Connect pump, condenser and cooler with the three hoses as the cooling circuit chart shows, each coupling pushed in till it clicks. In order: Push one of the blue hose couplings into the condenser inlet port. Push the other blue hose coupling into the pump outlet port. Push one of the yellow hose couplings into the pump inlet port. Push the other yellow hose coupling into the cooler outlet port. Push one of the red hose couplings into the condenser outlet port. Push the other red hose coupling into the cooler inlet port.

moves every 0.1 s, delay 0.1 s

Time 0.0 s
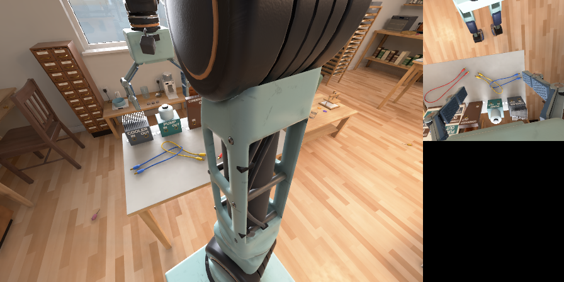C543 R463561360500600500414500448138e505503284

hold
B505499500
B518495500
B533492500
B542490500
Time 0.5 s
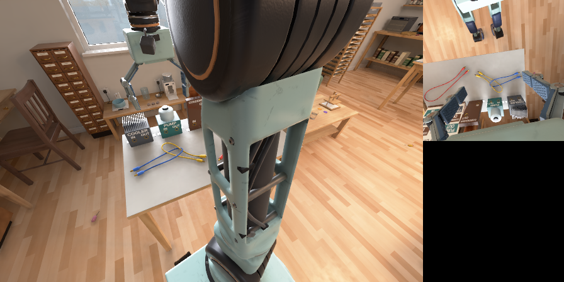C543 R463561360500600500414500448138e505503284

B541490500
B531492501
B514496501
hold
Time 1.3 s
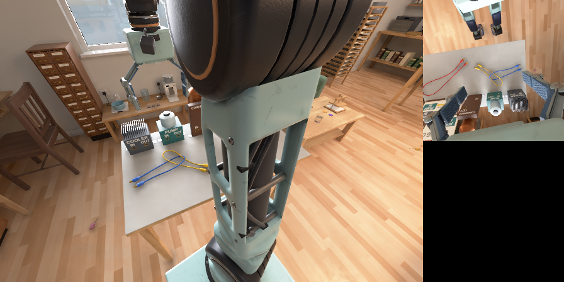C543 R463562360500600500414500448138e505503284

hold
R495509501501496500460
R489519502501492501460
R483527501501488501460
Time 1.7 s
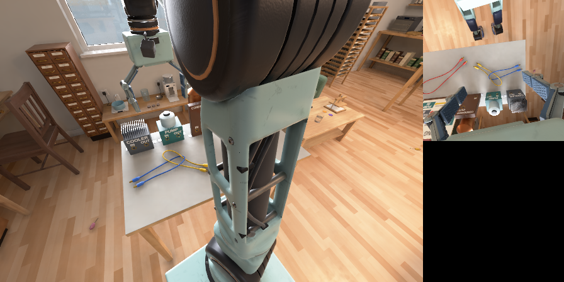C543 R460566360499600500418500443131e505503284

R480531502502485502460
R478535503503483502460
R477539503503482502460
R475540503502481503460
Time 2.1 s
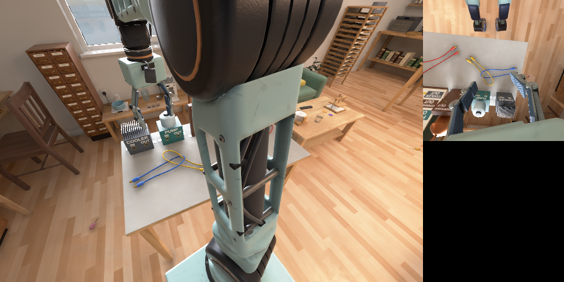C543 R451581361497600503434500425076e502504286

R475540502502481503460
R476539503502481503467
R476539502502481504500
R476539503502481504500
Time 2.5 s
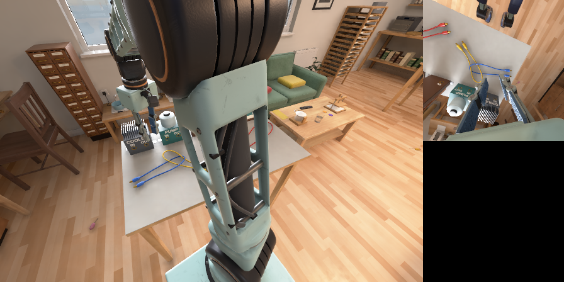C543 R439601363491599503462500408028e496506291

R476539503502481504500
R476539503501482504500
R476540503501482504500
R476539503501481504500
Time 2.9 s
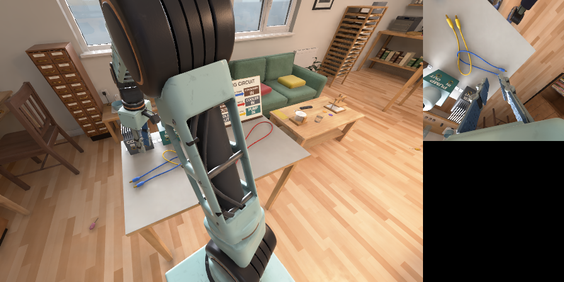C543 R430615364485599502485500401028e488510298

R475539502501481504500
R476539503500481504500
R476539503500481504500
R476540503500481504500
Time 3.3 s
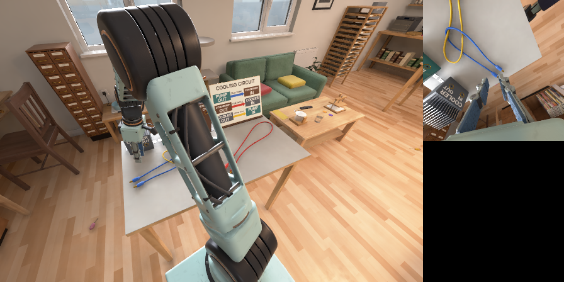C543 R419633365481598497515500401028e480517309

R476539502500482504500
R476540502499481503500
R477538503499482503500e482529527
R480536502499484504500e485528523
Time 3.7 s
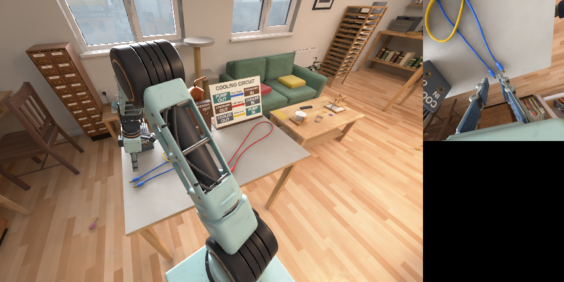C543 R409650366479597489542499409028e472529322

R485532502499486503500
R490526502500489502500
R494520501500493502500
R498511500500497502500
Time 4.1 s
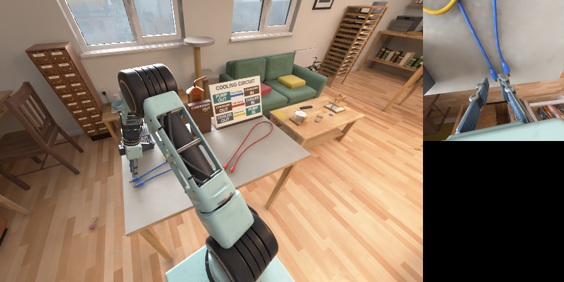C543 R404662366478596484557500418028e468539330

R500503500
hold
hold
R500500500
R500502500
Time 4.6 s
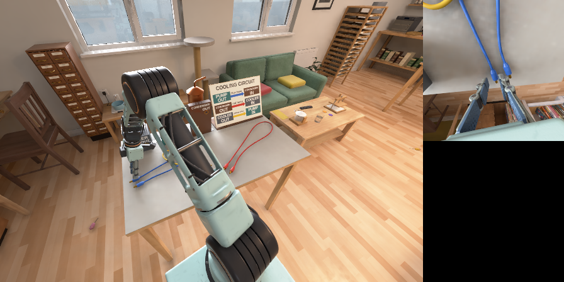C543 R404663366477596484557500418028e468539330

R500505499499499501500
R500506499499498501500
R500505499499498501500
R500505498499499501500
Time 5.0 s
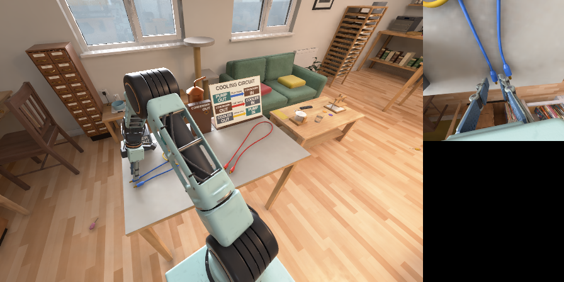C543 R404665366476596483559500419028e468541332

R500506499499499502500
R501506499
R501506500
R500505500
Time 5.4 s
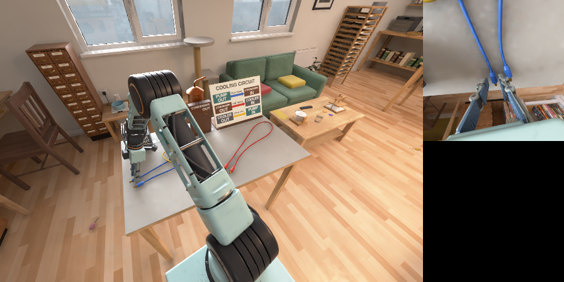C543 R404667365475595481560500420028e469542333

R499506500
R500506500
R500506500
R500506500
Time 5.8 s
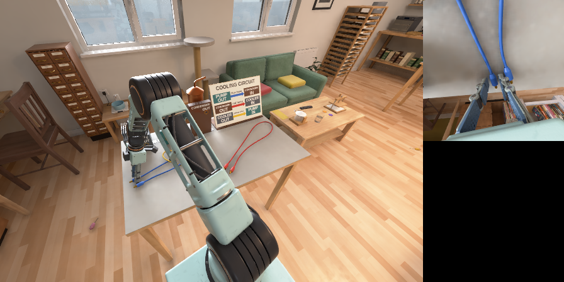C543 R404670366475595481560500420028e469544334

R500505500
R500505500
R500500500
hold
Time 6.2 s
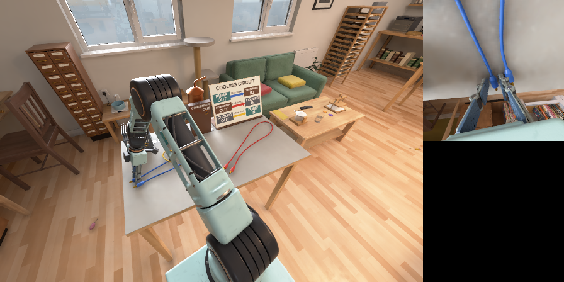C543 R404671366474595481560500420028e468544335

hold
hold
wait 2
R500500500500500500472
hold
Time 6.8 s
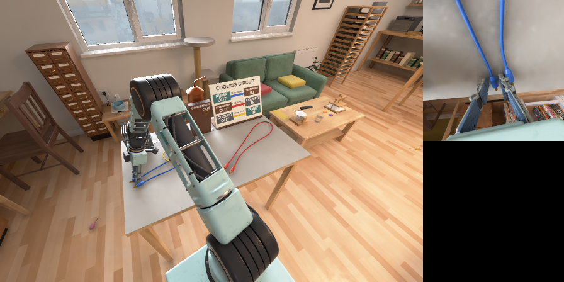C543 R404671366475595481560500420028e468544335

hold
hold
hold
hold
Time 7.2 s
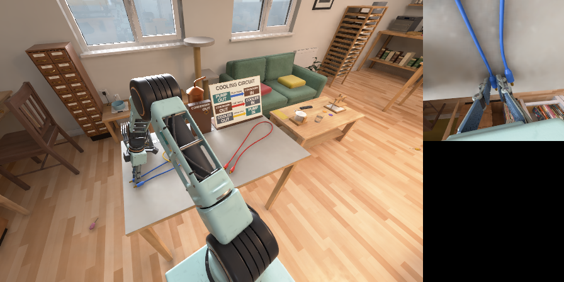C543 R404671366475595481560500420017e468544335

R500497500
R501487500500502500500
R504477502500505500500
R510473506500510500500
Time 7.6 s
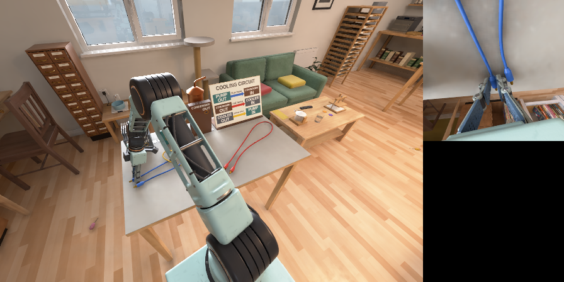C543 R405668366474595482558501419016e470540333

R516476511499514499500
R523481517499517499500
R529487520500518499500
R531493520500518500500
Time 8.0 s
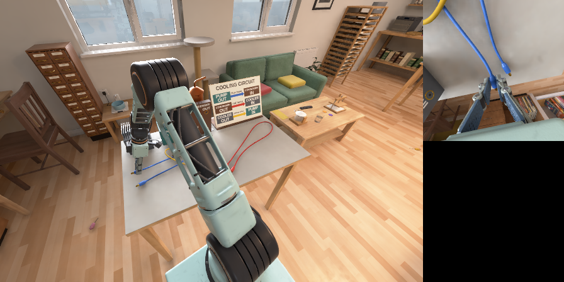C543 R413658371471595488539500408016e477532330

R533496522500519499500
R533499521500519499500
R532500522500519499500
R532500522500518499500
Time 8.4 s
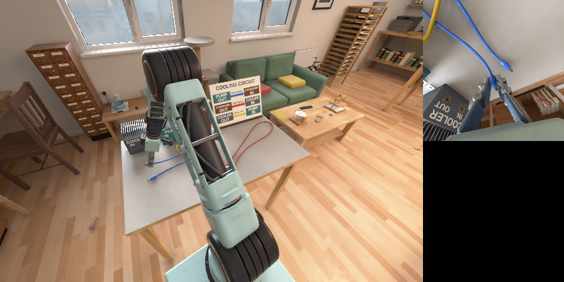C543 R427657380470595496511500401016e483529330

R533500522500518499500e507496499
R533500522501519499500e506496499
R532500521500518499500e507497500
R533500522500518499500e507498501
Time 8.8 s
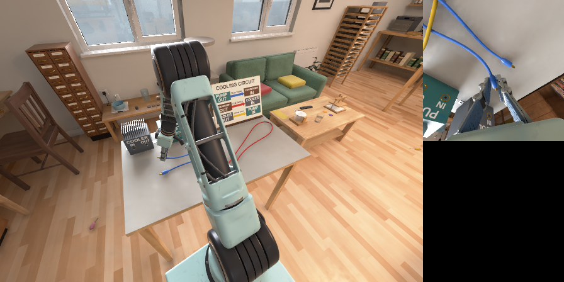C543 R441657390471595505483500401016e486527330

R533500522500519499500e506499502
R533500522500519499500e505500502
R532500521500518499500e504501503
R533500521500519499500e504501503
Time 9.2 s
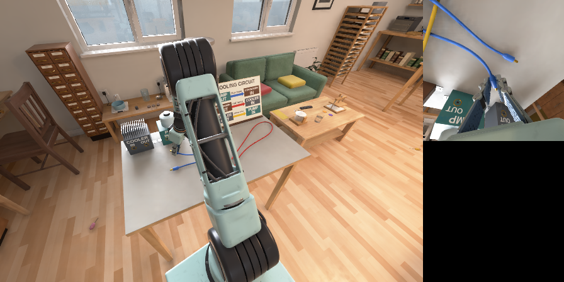C543 R455657399474596512457500410016e489527331

R533500521500519499500e503502504
R533500522500518500500e502504505
R532500522500518500500
R532501522500519499500
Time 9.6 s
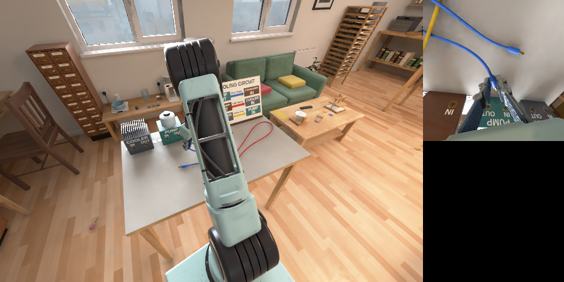C543 R470657409479596519433500425016e491529333

R532502523500519499500
R529504525500518499500
R524506527501518499500
R511510527500516499500
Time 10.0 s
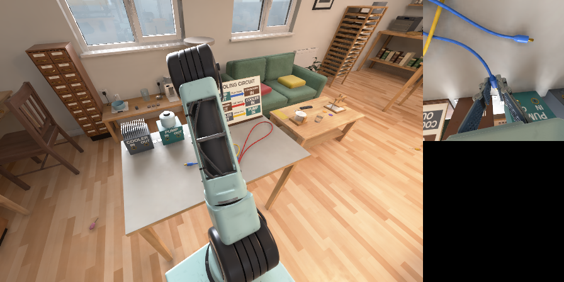C543 R483658419485596523415500447016e490534337

R499512526500512500500
R492509523
R493504517
R496501509
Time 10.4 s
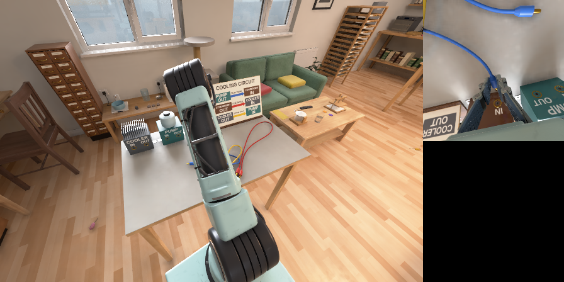C543 R483662430489596525409500459016e486542343

R498500503
hold
hold
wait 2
R500500504500501500500
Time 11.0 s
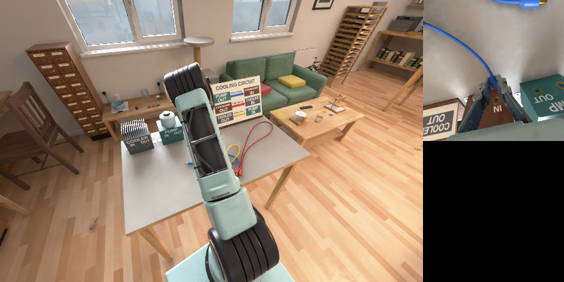C543 R482662431489596525409500459016e486542343

R500500508
R500499511501501500500
R500498512501501501500
R499498513501501501500
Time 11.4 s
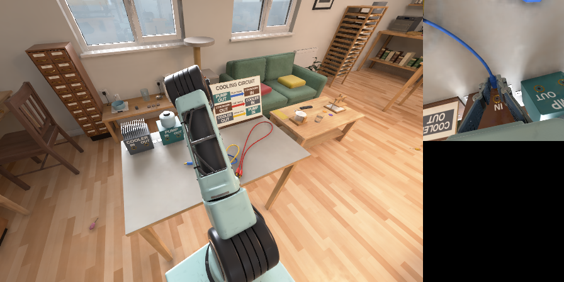C543 R482662436489596526408500461016e486545345

R498499512
R497499510
R497500508
R496500508
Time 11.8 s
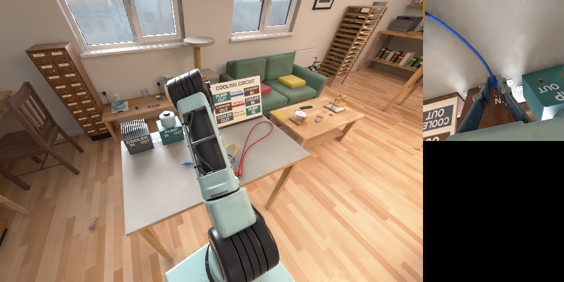C543 R481661440489596526408500461016e486548347

R496500508
R496499509
R496500509
R497500508
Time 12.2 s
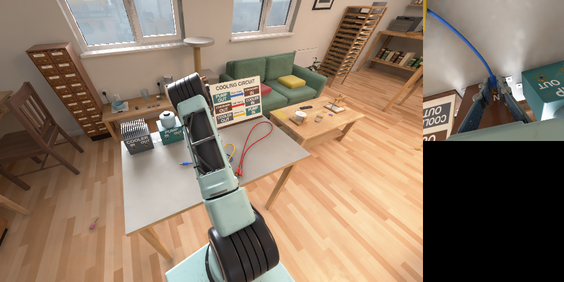C543 R480661443489596526408500461016e485551349

hold
hold
hold
R498500506502501501500
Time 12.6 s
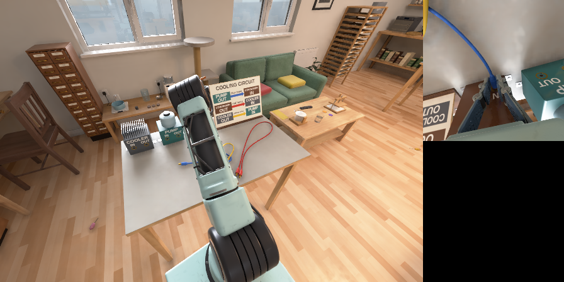C543 R479661444489596526408500461016e485552349

R496499508503501501500
R495498511
R494498513503500501500
R494498515
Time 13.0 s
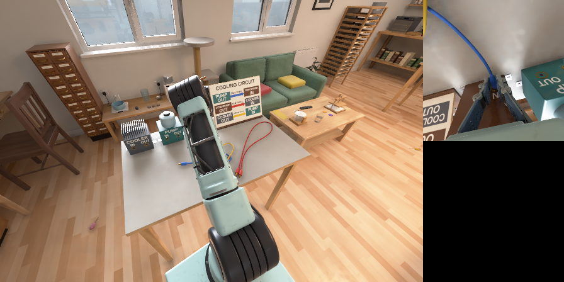C543 R479661445489596526408500461016e485553350

R495498512
R495498513
Re496503500
hold
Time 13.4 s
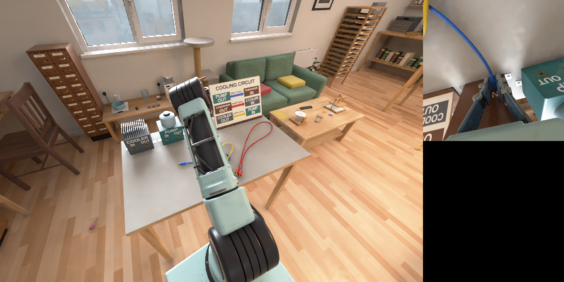C543 R478661446488596526408499461016e485554351

hold
R497499507503501500500
R499500502502501500512
R500501501501501500500
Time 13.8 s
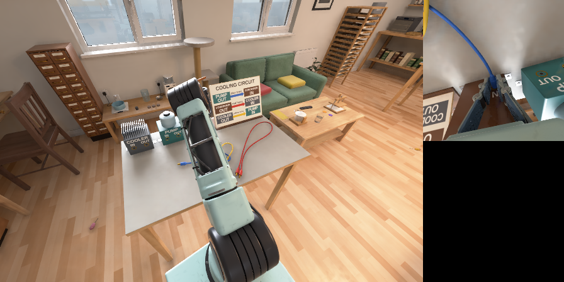C543 R479661445489596526408500461018e484553349

R500501500
hold
R500498499
R502491494
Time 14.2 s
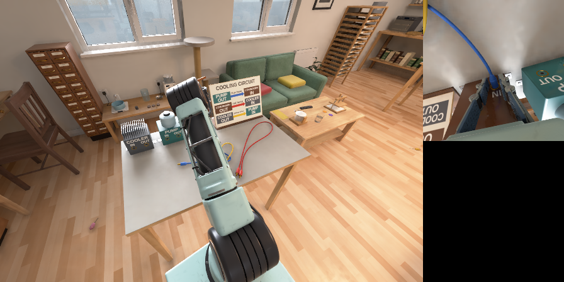C543 R479661445489596527408500461028e484553349

R503483488500499500500
R501480481500494500500
R499483477500489500500
R497488475500485500500
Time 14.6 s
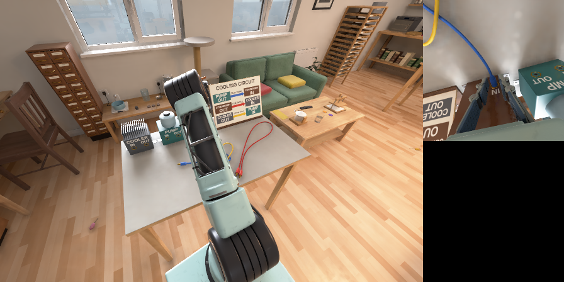C543 R479654439487596526410500456028e486543344

R495491474500482500500
R493494474500482500500
R492497474500482501500
R491499473500482501500
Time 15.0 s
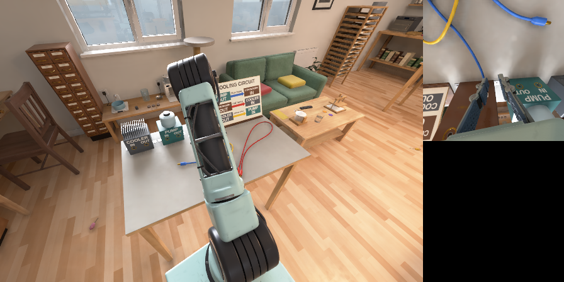C543 R476651428480595523425500434028e491534338

R491500474500483500500
R491501473500482500500
R491501474499482501500
R491501474499482501500
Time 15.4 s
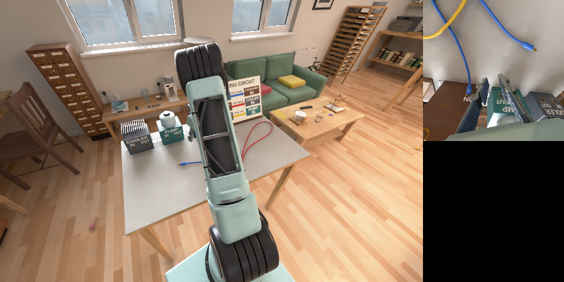C543 R473651416474595518445501417028e496529335

R490502473500482500500
R491502473500482500500
R491503474499482501500
R491505474499482501500
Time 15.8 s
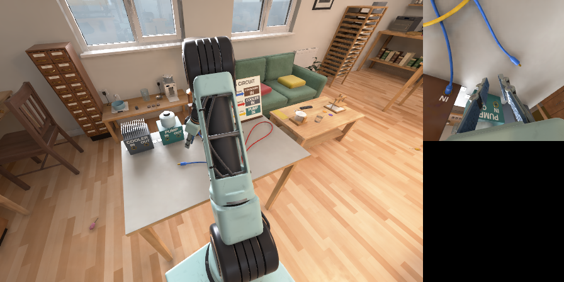C543 R468652404470595510470500405028e499526333

R491507475500482501500
R491510475500482501500e500501501
R493514478500483500500e499504504
R494517483499484500500e501507508
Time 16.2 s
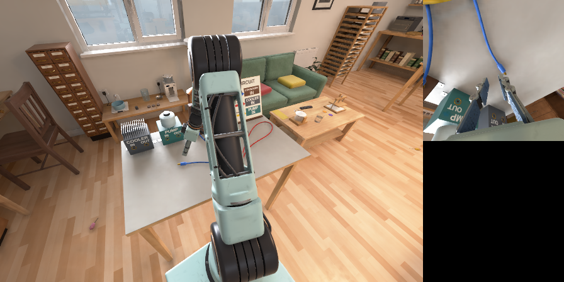C543 R464655394467594502496500400028e500526333

R497518489499486500500
R498517494500489501500
R499514498500493501500
R500508500
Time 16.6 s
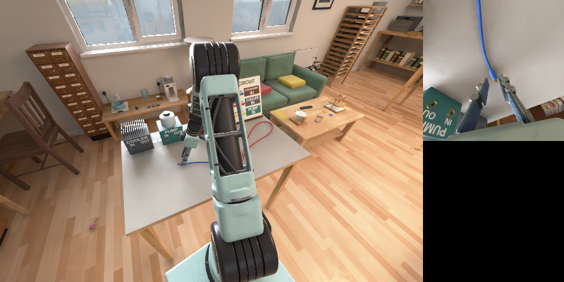C543 R463663389467594495515500401028e501531338

hold
R500500500
hold
R500501500500499500500
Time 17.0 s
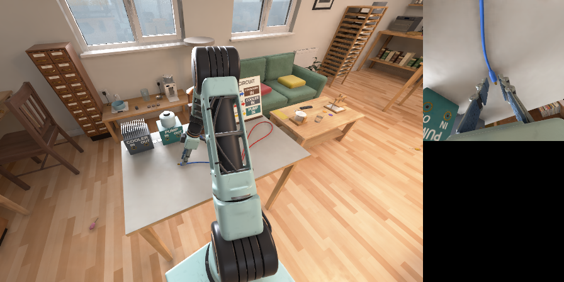C543 R463664389467594494517500401028e501531338

R500504500500497502500
R500507500499496505500
R501509501498496506500
R499510501499496506500
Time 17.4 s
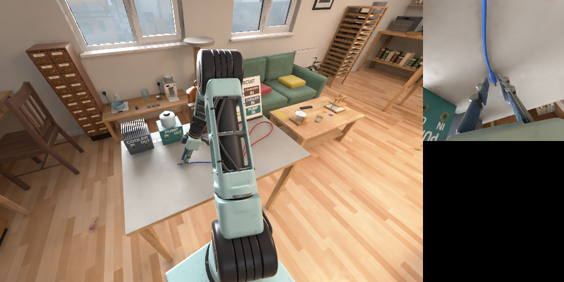C543 R463667389462592491522500402028e505534342

R499510500
R500509500500499501500
R500506500
hold
